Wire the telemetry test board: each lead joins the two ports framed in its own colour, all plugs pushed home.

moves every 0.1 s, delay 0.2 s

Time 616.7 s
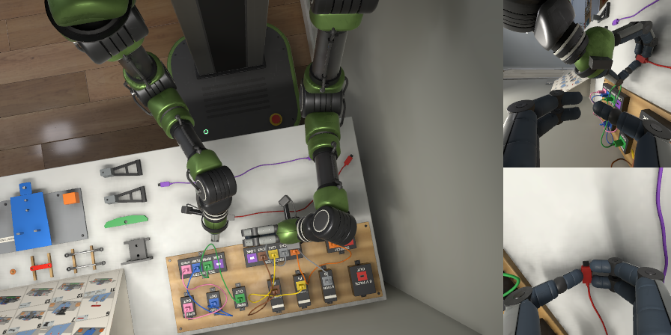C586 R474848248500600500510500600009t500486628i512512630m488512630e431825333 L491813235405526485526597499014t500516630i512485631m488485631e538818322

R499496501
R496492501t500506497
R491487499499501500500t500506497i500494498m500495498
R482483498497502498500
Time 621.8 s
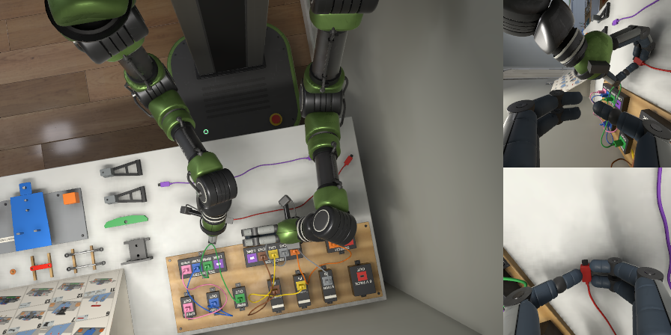C586 R473848247500600499516500599009t500486628i512512630m488512630e432825332 L491813236405526485526597499014t500516630i512485631m488485631e538818322

hold
hold
Rt500506498i500495498m500495498
Rt500508496i500493497m500493497
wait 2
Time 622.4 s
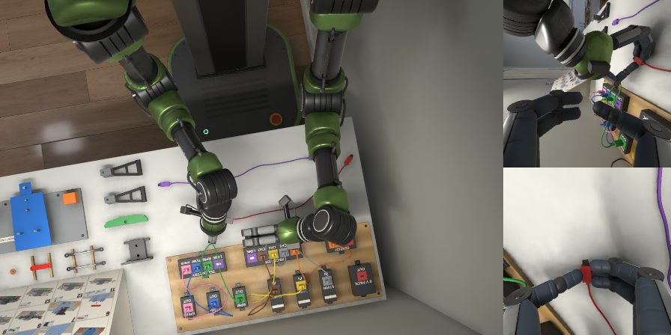C586 R473848247500600500516500599008t500487628i512512630m488512630e432825332 L491813236405526485526597499014t500516630i512485631m488485631e538818322

R500498501
R500496501
R500492501
R500489501
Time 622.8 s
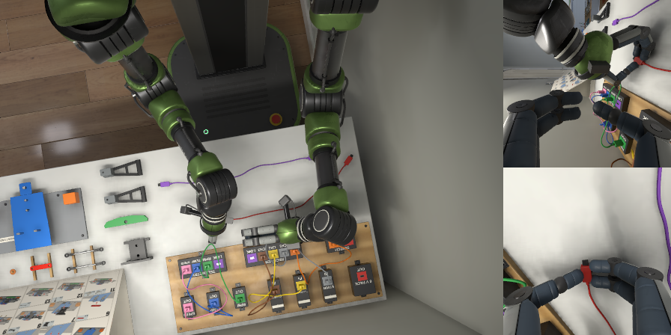C586 R473848247500600500516500599008t500487627i512511630m488512630e432825332 L491813236405526485526597499014t500516630i512485631m488485631e538818322

R500490501
R500492501
hold
hold
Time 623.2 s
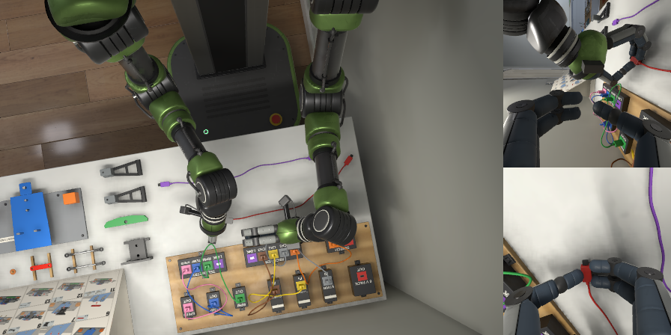C586 R473845247500600500516500599008t500487628i512511630m488511630e433824331 L491813235405526485526597499014t500516630i512485631m488485631e538818322

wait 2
R497498501
R494495500
R486491499498501498500
R477487497495502495500
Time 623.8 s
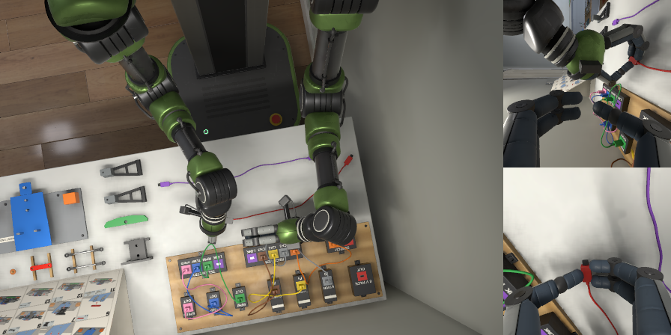C586 R473844247500600500516500599008t500487628i512511630m488511630e433824331 L491813235405526485526597499014t500516630i512485631m488485631e538818322

R468484496490504491500
R465481494487505488500
R472476493485506486500
R485471491485506485500
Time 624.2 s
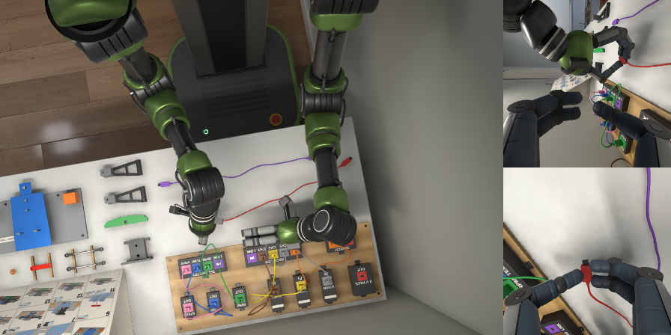C586 R467841246505600495518504598008t500487628i512511630m488512630e430825334 L491813235405526485526597499014t500516630i512485631m488485631e538818322

R500467490485506485500
R513466489485506485500
R524469490485506485500
R532473491484507485500
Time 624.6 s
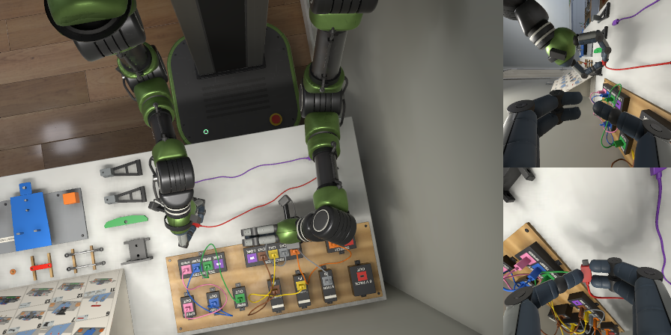C586 R460832242521595478527516595008t500487628i512511630m488512630e427825341 L491813236405526485526597499014t500516630i512485631m488485631e538818322

R538478492484507485500
R540481493485506485500
R536485494487505487500
R528489495490504489500
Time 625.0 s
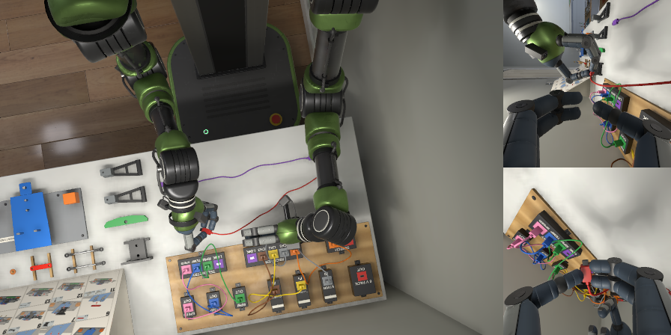C586 R470822238534585459538527588008t500487628i512511630m488511630e426825343 L491813235405526485526597499014t500516630i512485631m488485631e538818322

R517493497493502493500
hold
hold
hold
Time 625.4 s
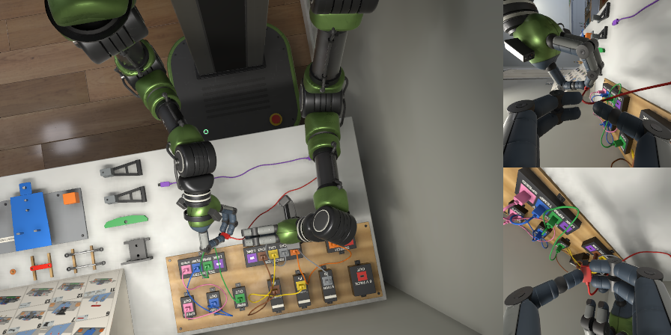C586 R481818236543573447546533582008t500487628i512511630m488511630e425825344 L491813235405526485526597499014t500516630i512485631m488485631e538818322

hold
L492501500
L484503499501500500500
L476505499
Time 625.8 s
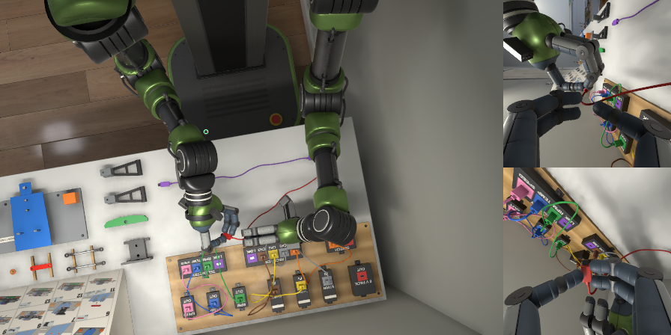C586 R481817236543572446546533582008t500487628i512511630m488511630e425825344 L491813235405526485526597499014t500516630i512485631m488485631e538818322

L474506499502500501500
L477505499
L482504499
Rt500507497i500493496m500493496 L489502500
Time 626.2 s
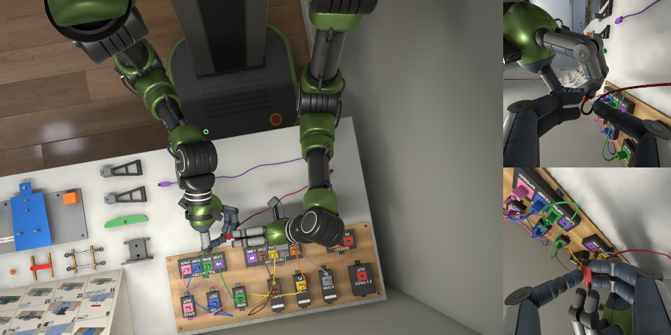C586 R481817236543572446546533582008t500487628i512511630m488511630e425825344 L483815235404526485526597501014t500516630i512485631m488485631e536818322

L495501500
hold
Lt500496500i500504500m500504500
Lt500495500i500505500m500505500
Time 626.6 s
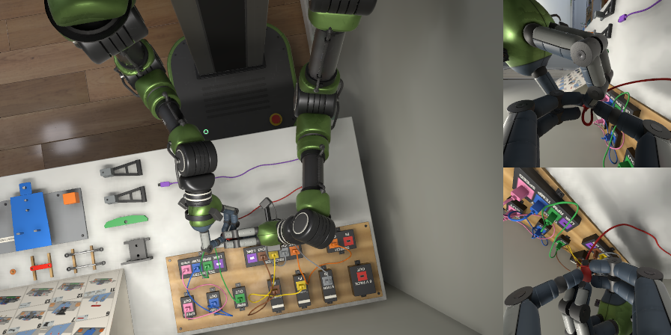C586 R481817236543572446546533582008t500486628i512511630m488511630e425825344 L480815234404525485525597501014t500516630i512485630m488485631e534817322

Lt500495500m500505500
Lt500495500i500505500m500505500
Lt500500499i500505500m500505500
Lt500501499i500505500m500505500
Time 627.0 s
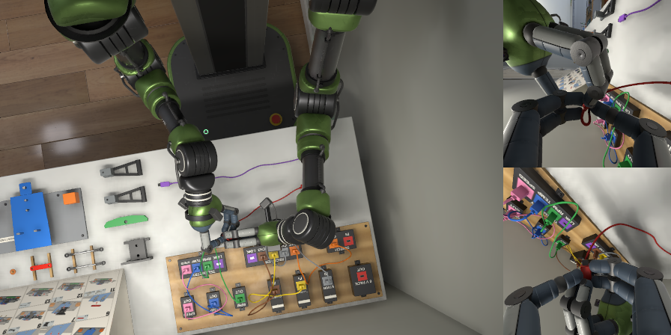C586 R481817236544572446546533582008t500486628i512511630m488511630e425825344 L480815234404525485525597501006t500512630i512489631m488489631e534817322

Li500500499m500505500
Li500499500m500505500
Lm500505500
Lt500496498i500504499m500502498
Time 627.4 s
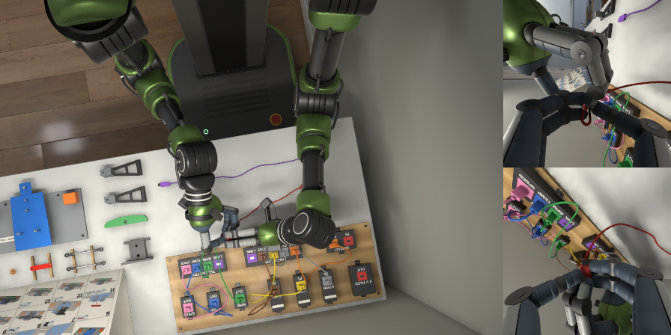C586 R481817236544572446546533582008t500486628i512511630m488511630e425825344 L480815234404525485525597501003t500513629i512491631m488495631e534817322

Lt500486491i500511494m500508493
Lt500478482i500518488m500515488
Lt500481484i500517489m500513490
Lt500485489i500515491m500508495
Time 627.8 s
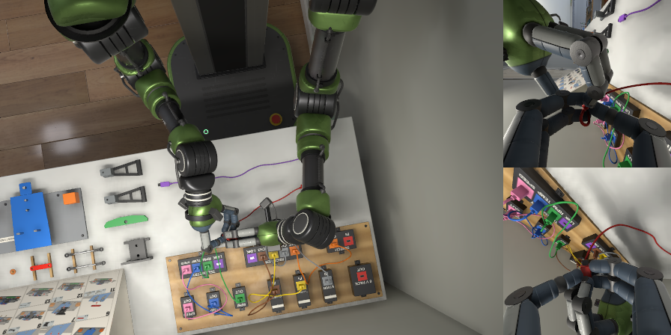C586 R481817236544572446546533582008t500486628i512511630m488511630e425825344 L480816234404525485525597501000t500510627i512492630m488500628e534817322

Lt500489493i500513493m500503498
Rt500505498i500496498m500496498 Lt500491495i500511495m500502500
Rt500501500i500499500m500499500 Li500511494m500502499
R499501501499497502500t500499500i500501500m500501500
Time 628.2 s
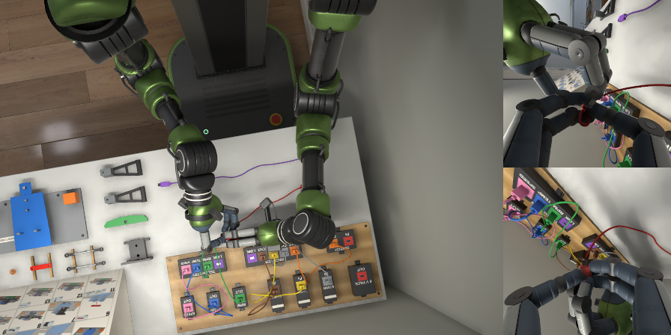C586 R481817236543572446546533582008t500486628i512511630m488511630e425825344 L480816234404525485525597501000t500509626i512492630m488503626e534817322

R498501500497492505500t500497500i500503500m500502500
R497502500495486509500i500503500m500503500
R496503499493483511500
R496503499493481511500t500499500
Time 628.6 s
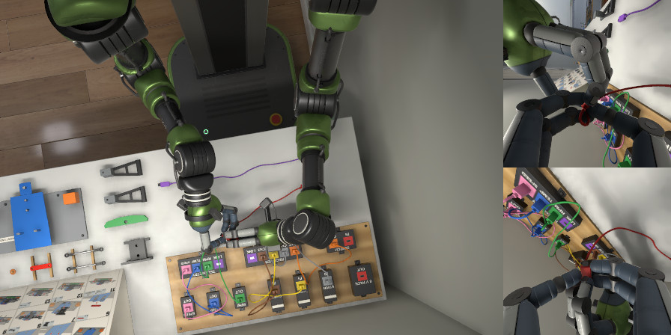C586 R481818236544573447541536584012t500484629i512513630m488513630e424825344 L480816234404525485525597501000t500509627i512492631m488503627e534817322

R496503499493480511500i500502500m500502500
R496502500493481511500m500502500
R496501500494485509500
R497501500495489507500
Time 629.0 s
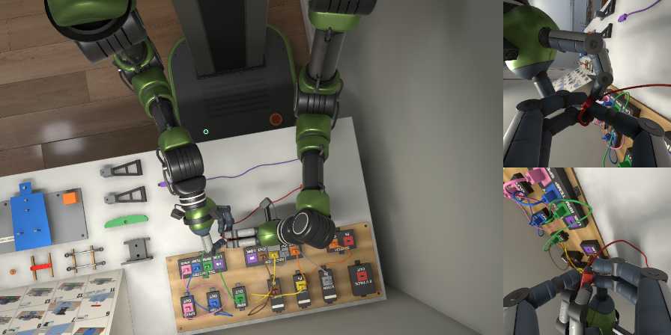C586 R479819235545575452516546587016t500483629i512515630m488515630e424824347 L480815234404525485525597501000t500509627i512492631m488503627e534817322

hold
Ri500501500
hold
Rt500504501i500496501m500495501
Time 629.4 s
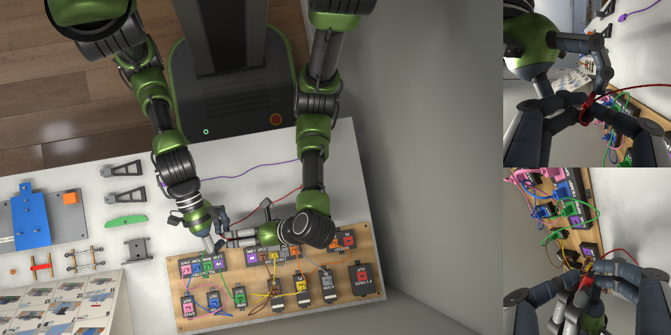C586 R479819235545576453502551586017t500483629i512516630m488517630e424824348 L480815234404525485525597501000t500509627i512492631m488503627e534817322

Rm500495500
Rt500504500m500495500
Rt500501499i500499499m500499499
Rt500507495i500495497m500494497
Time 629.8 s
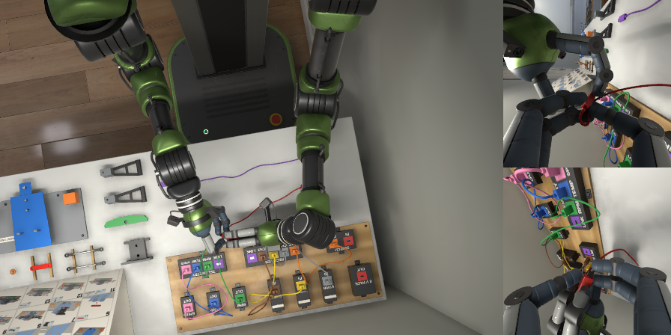C586 R479819235545576453502552586011t500486630i512513631m488513631e424824348 L480815234404525485525597501000t500509627i512492631m488503627e534817322

Rt500512491i500491494m500490494
Rt500509495i500494497m500492496
Lt500489493i500512493m500504497
Ri500498500m500491495 Lt500488493i500513493m500505497
Rt500508496m500490495 Lt500490494i500512494m500504498
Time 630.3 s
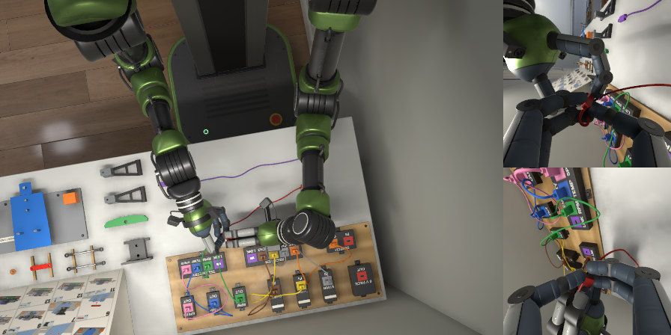C586 R479820235545576453502552586002t500490626i512507627m488512630e424824348 L480815234404525485525597501000t500509627i512492631m488503627e534817322

Li500512493
Ri500498499 Lt500490494
Rt500506497i500499500
Rt500505498m500490496
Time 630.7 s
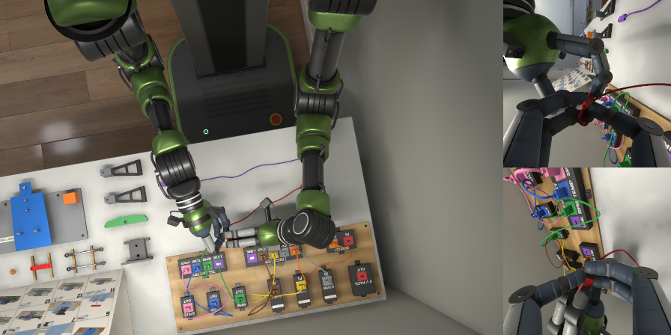C586 R479819235546576453502552586001t500491627i512506627m488512630e424824348 L480815234404525485525597501000t500508627i512491631m488503627e534817322

Ri500500501m500491496 Lt500493495i500509494m500500499
Rt500504498i500501501 Lt500501499i500501497m500491502
Rt500504498m500492496 Lt500508502i500494499m500483503
Lt500510502i500492499m500482503
